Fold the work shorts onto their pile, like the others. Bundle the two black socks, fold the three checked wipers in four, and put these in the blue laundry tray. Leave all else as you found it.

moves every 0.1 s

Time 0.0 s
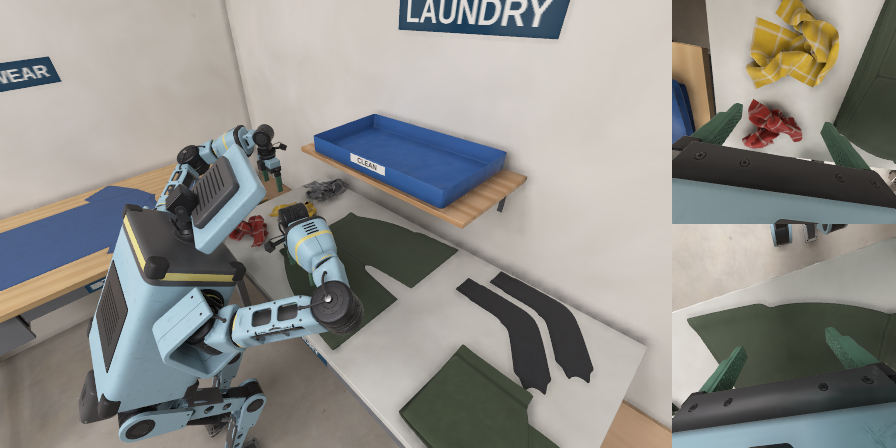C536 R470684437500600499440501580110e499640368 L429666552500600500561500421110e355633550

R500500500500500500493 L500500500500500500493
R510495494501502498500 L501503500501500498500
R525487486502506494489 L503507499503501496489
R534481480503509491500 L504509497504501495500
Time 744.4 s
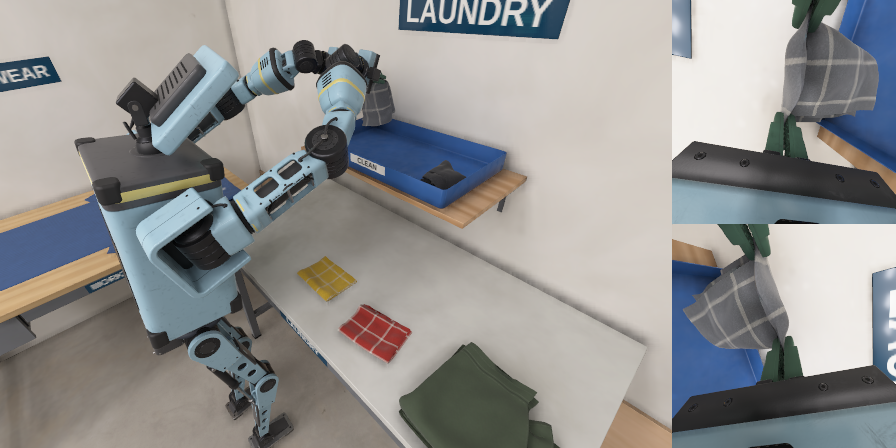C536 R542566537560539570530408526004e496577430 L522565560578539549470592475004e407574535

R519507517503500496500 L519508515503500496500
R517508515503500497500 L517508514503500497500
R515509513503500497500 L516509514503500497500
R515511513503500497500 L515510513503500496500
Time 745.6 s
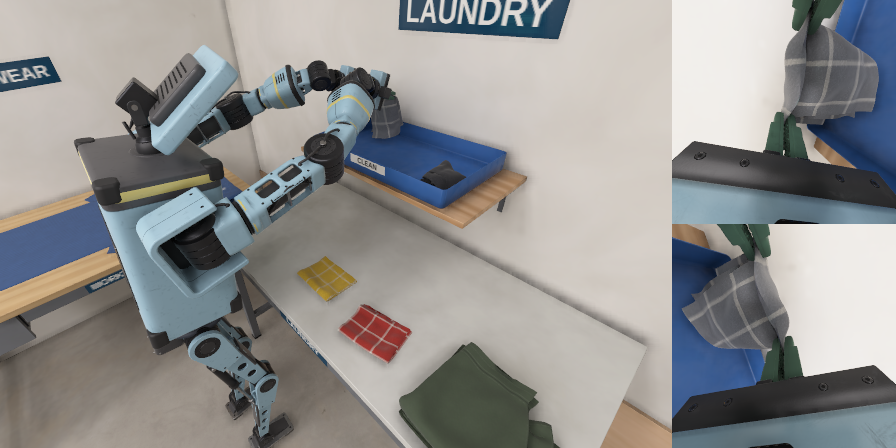C536 R550582543560540569530408526004e494585436 L529580567578540548470592474003e414582531

R488510489494500507500 L488512489494500507500e494498507
R487513489493500507500 L488513489493500507500e494499507
R488511489494500507500 L487510490493500507500e494499507
R488511490494499507500 L488511490494500507500e495500506
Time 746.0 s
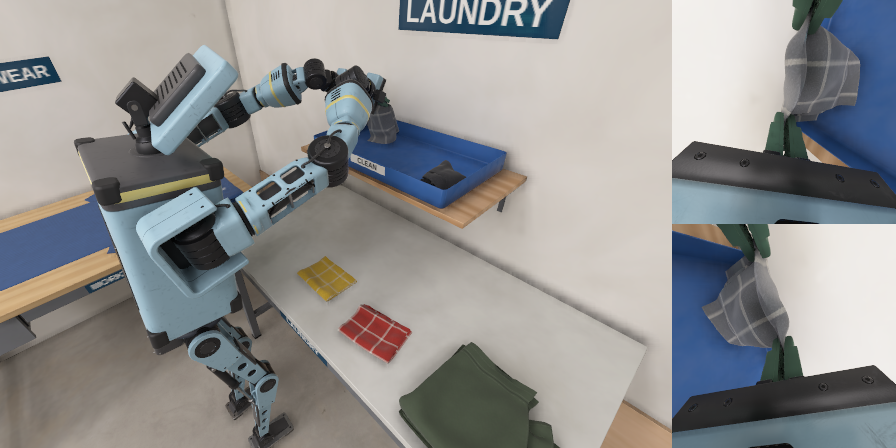C536 R544587538555552565540415534004e496585433 L524585562573552544460585466003e411581535

R488512490494499507500 L488512490494501507500
R488512491494499507500 L489512490494501506500
R489512491494499507500 L489512490494501506500
R489514490495499507500 L488514491493500507500
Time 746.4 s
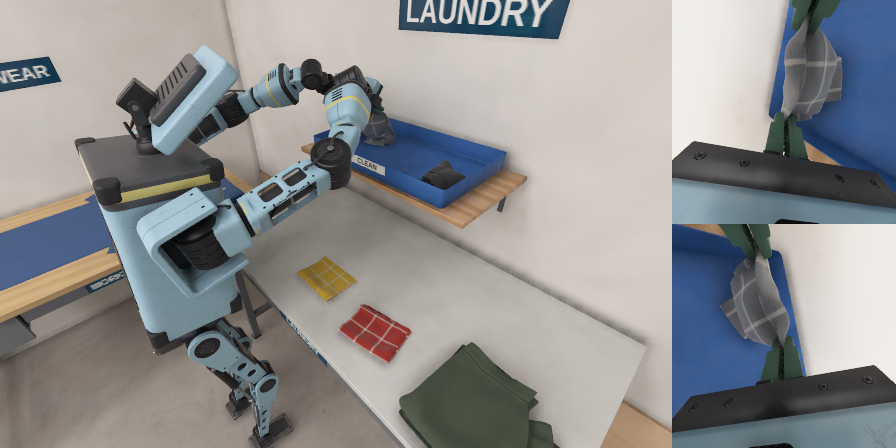C536 R539592534548563561548423541004e498585431 L519590558568562538452578459003e409582537

R489514491495499507500 L489514491493501506500
R490514491495499507500 L490514490494501505500
R490514492495499507500 L490514491494501505500
R491515491495499506500 L490514492494501506500
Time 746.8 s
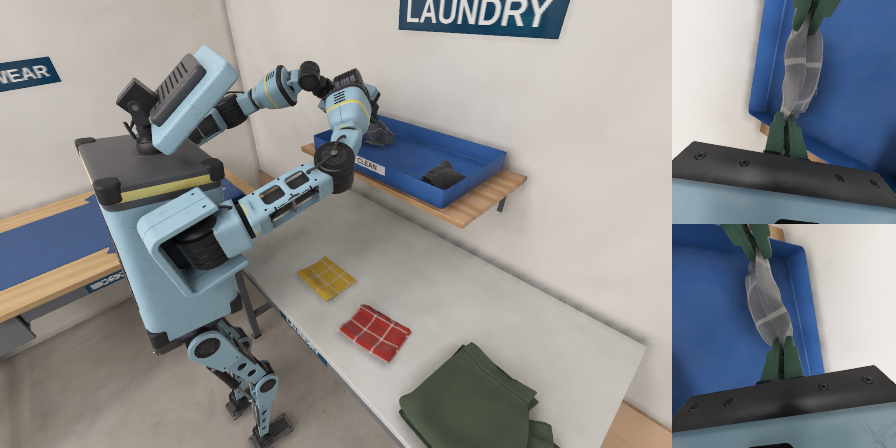C536 R534598531540571558555431547003e500587429 L514597554563571531446569453003e407584540

R490515491496499506500 L490515492494501506500
R491514492496499506500 L491514492495501505500
R495509496497499504500 L494509495496501503500
R498502499
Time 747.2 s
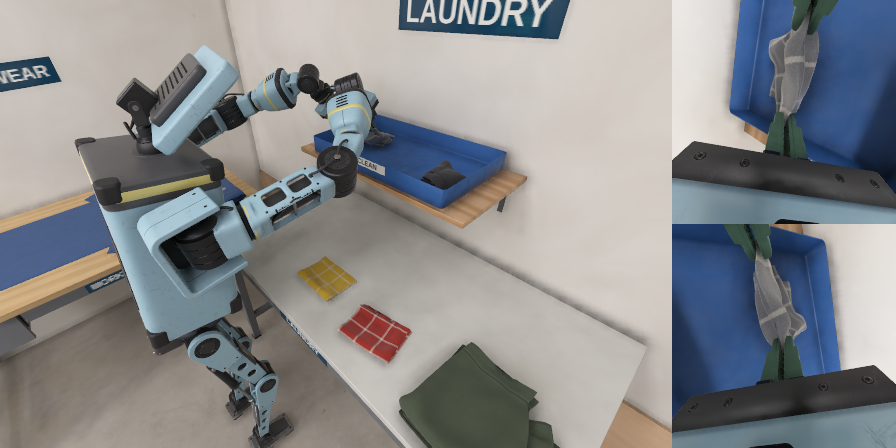C536 R531603528535576555559437551003e501589427 L511601551559576526441563449003e406586541

R499500500
hold
R500501499500500501500 L500501499
R498505497498500502500 L497505497499500502500
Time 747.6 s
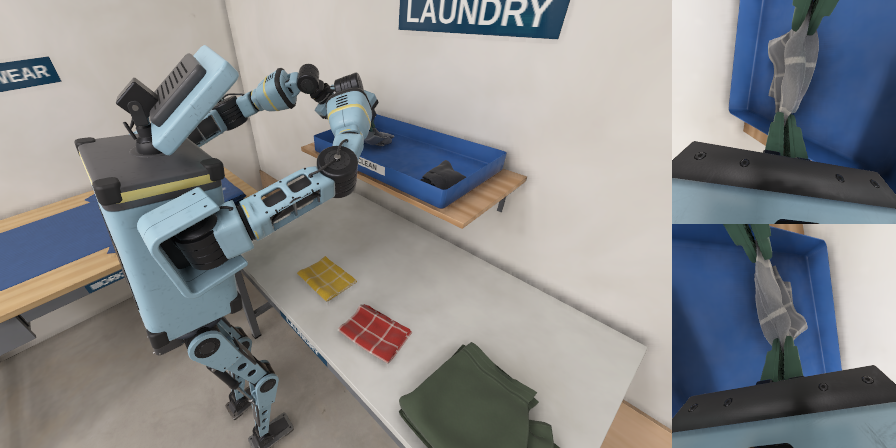C536 R531603528534577555559438551003e501589427 L511602551559577525441562449003e406586541

R495509495497500504500 L494509496497500503500
R493511494497500505500 L493511495496500504500
R493511494496500505500 L493511494495500504500
R493512494496499505500 L493511493495501504500
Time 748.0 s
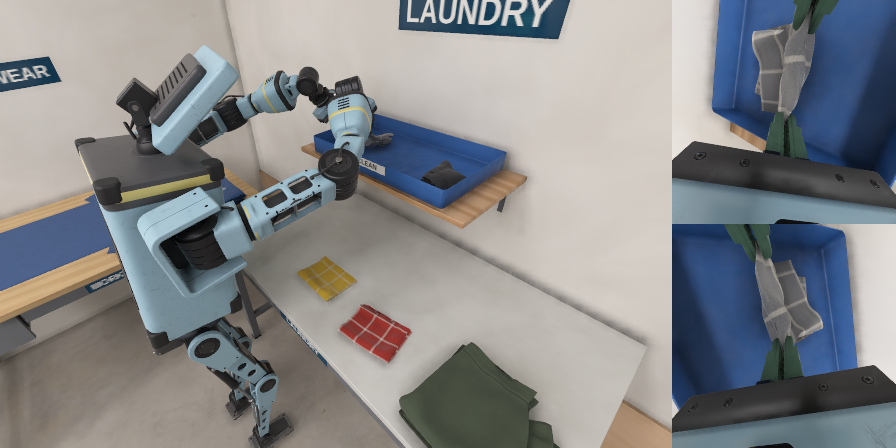C536 R528608525528581550563444554003e502591427 L508606548555581520437556446003e405587543

R493512494496499505500 L493512494496501504500
R493512494496500505500 L493512494496500505500
R493511494496500505500 L493511494495500505500
R493512494496500506500 L493512494494500505500e499501500
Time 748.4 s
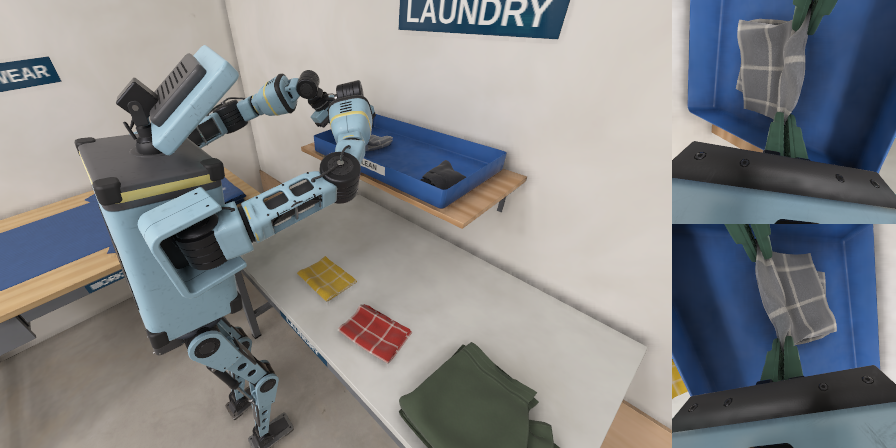C536 R525613522522586546567453557003e503593426 L505612546549586514433548443003e405589543

R493512494496499507500 L493512494494500505500
R493512494496499506500 L493511494495501505500
R494512495495500506500 L493512495495501505500
R496507497 L496507497496500503500
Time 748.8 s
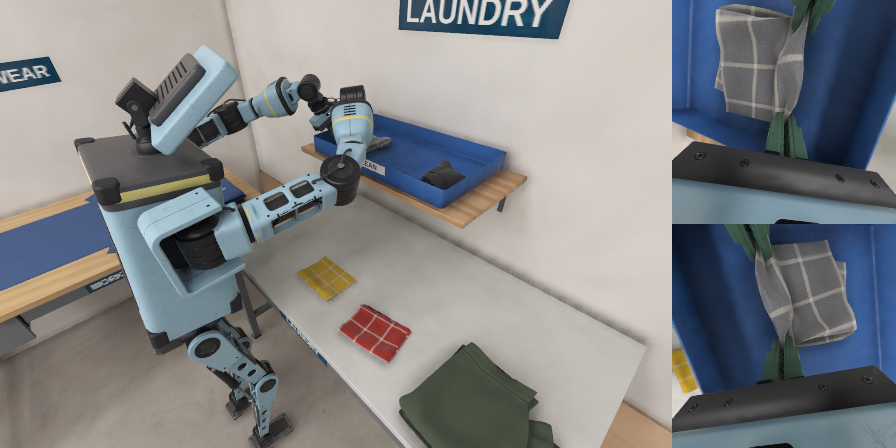C536 R522618520513590541571463560003e503594427 L502617543543590508430538440003e405591543

hold
hold
hold
R499504499500499501500 L498505498
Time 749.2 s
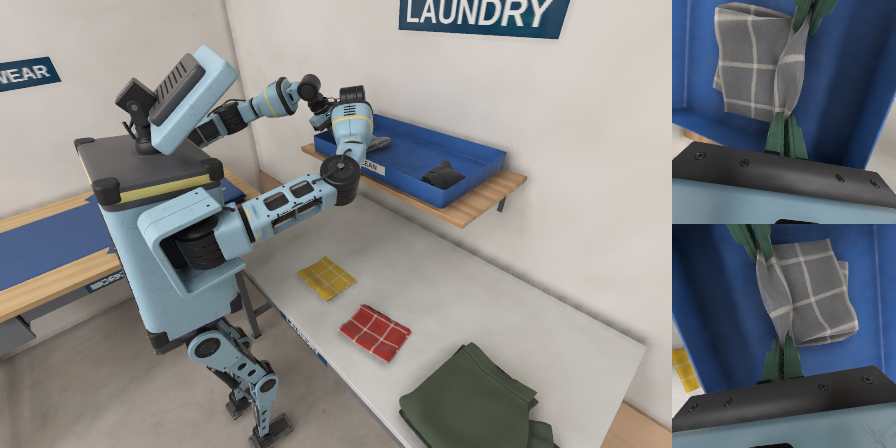C536 R522618520513590541571463560003e503595427 L502617543543590507430538440003e405591543

R498508498500499502510 L497509497499501501510
R498507498500499502504 L497507498498501501504
R499503498 L499502498498500500503
R499500499500500501508 L499500499499500500500
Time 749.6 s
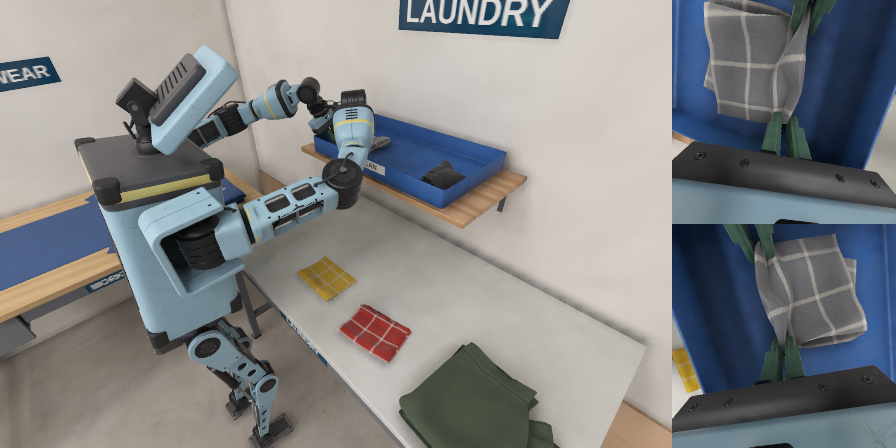C536 R521621519511591541571464561007e503596425 L501619542542591505429536439014e404593545

R499499499500500501514 L499500499500500500511
R499499499 L499499500500500501500
R499499499499500501500 L499498499499500501500
R497498498498500502500 L498497497498500501500
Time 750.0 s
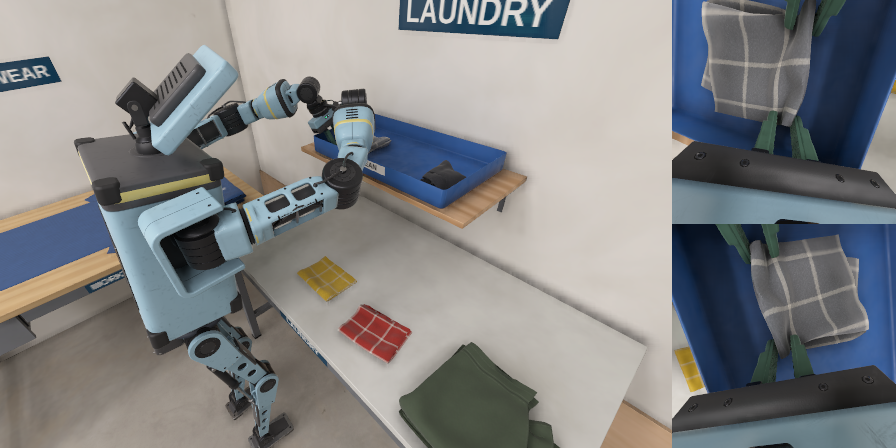C536 R520620519509591540571466561019e503596425 L500619542541591504429535439020e404592544

R495497496498500502500 L495497496498500502500
R493496494498500502500 L493496495498500502500
R492494493498500502503 L492494493499500502503
R493490494 L493490494499500502500
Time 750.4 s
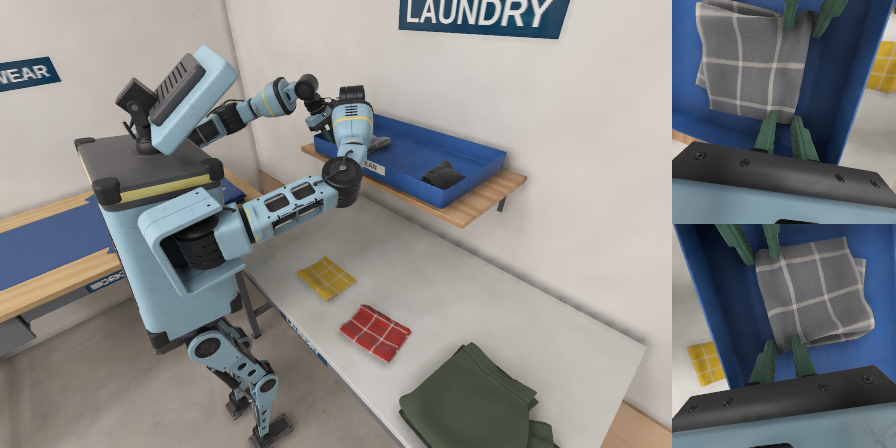C536 R517618516506592538572470562022e503595425 L497616539538592502428531438023e404591545

R495485495499500501504 L495485495499500501505
R496478496500500499500 L496479497500500500500
R497473498501500497506 L497473498502500499507
R499469500503500495500 L500468500505500497500
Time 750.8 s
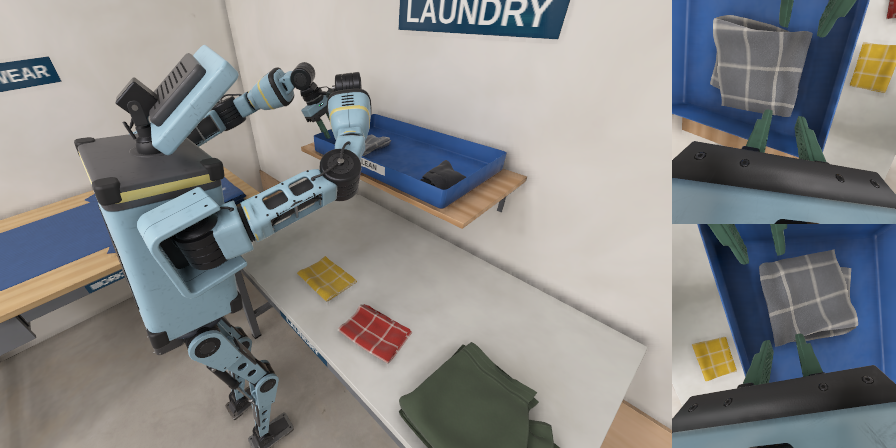C536 R516608515509592539572467562032e503590425 L496606538539592503428533438033e404587544

R503467502505501493507 L504467502507500495507
R510466508507501490500 L510467508510499492500e499481495
R515469513508501488500 L515470513511499490500e500483494
R511482510505500492500 L511482511507499493500e501491496
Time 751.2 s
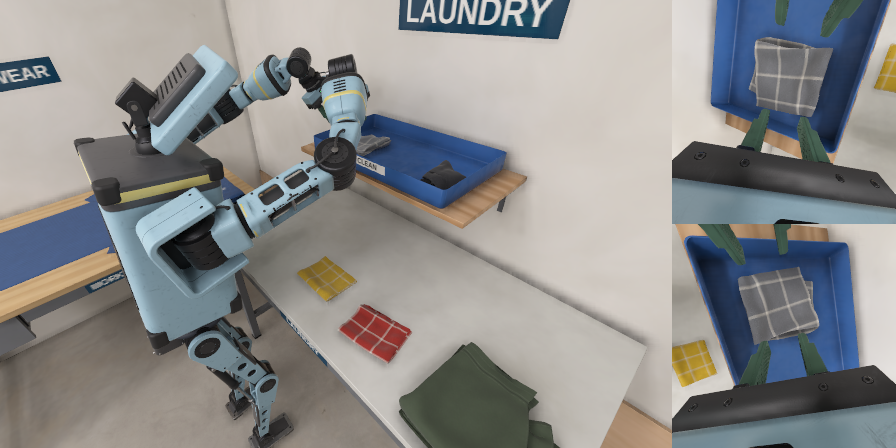C536 R520594519523585547566451557039e501583425 L500593542550585516434549443040e404579541

L504493504
L501501501
hold
hold
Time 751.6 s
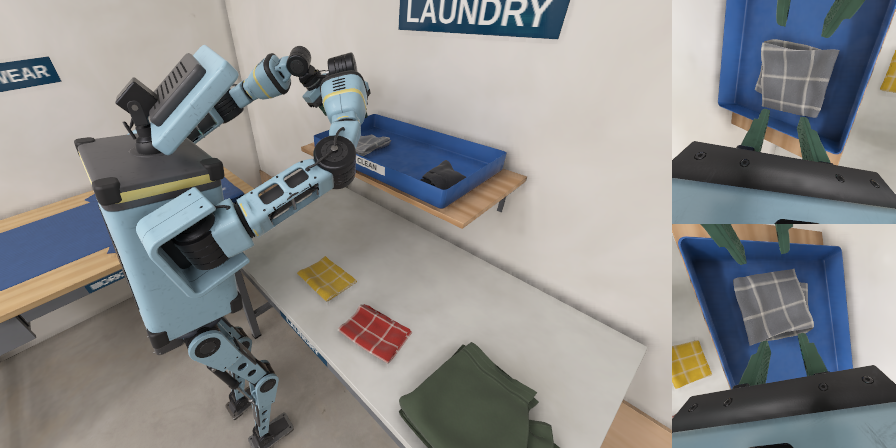C536 R521594519523585547565450557039e501582425 L501592542551585517435550444040e404578541

hold
hold
L500501500
hold
hold
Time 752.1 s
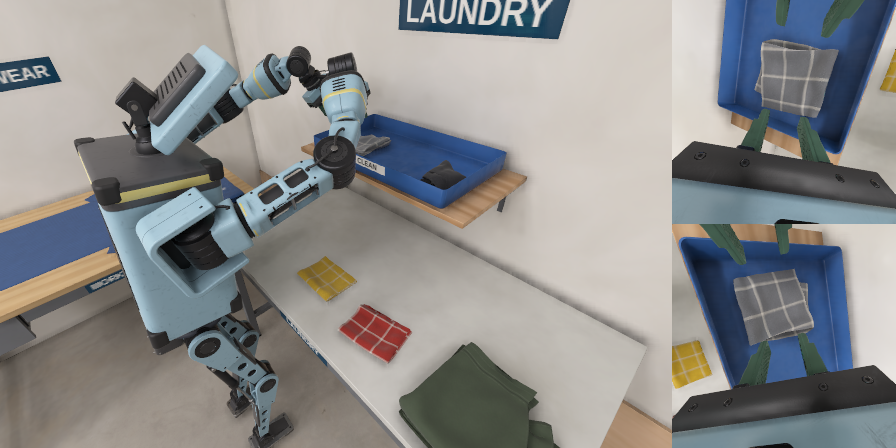C536 R521594519523585547565450557039e501582425 L500592542551585517435550444040e404579541

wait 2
B499497500
B498494500
B496492500
B495489500
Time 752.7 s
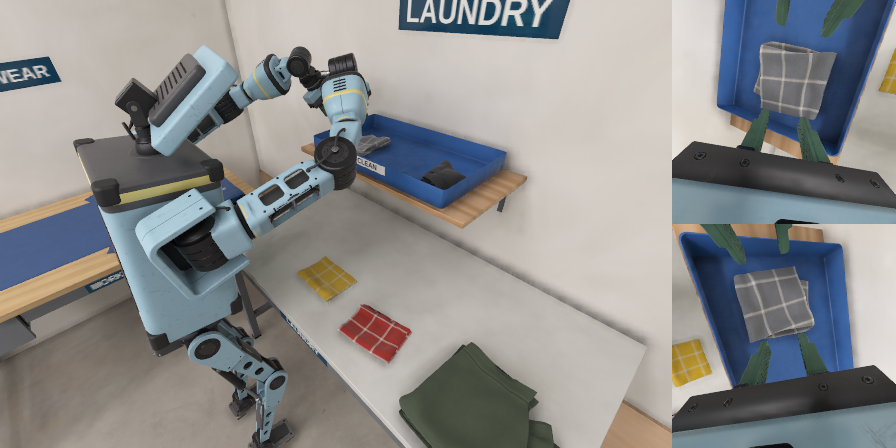C536 R522594517523585547565450557039e501582423 L501592540551585517435550444040e404579539

B494486500
R500499500 B493483500
B492481500
B491478500
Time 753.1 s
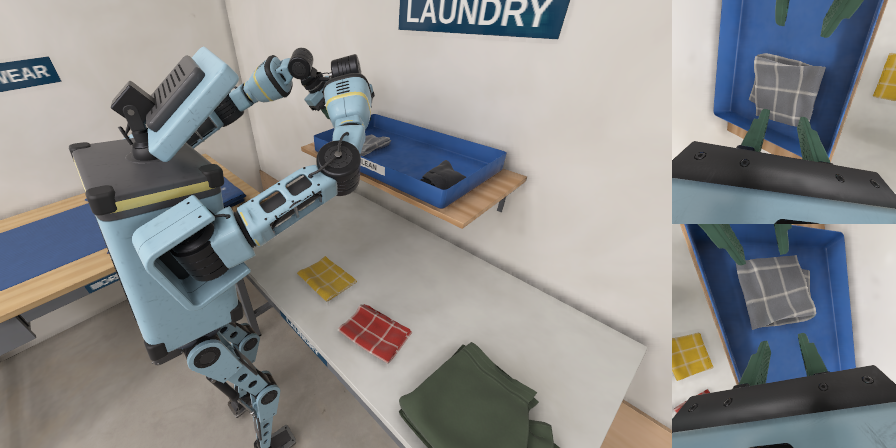C536 R524594510523585547565450557039e503582416 L503592533551585517435550444040e406579531

B490476500
R500500499 B489474500
B488472500
B488470500
